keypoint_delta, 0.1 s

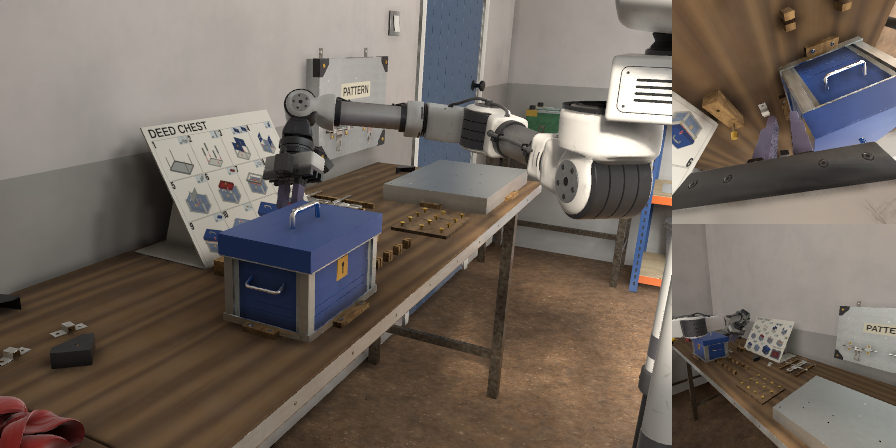R -84 331 1169, -8 85 -52, 86 -21 -47, 18. Base. Camera 445, 1 28 96, 100 -2 0

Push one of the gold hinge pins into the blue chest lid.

R500500500500500500500500500 B500500500
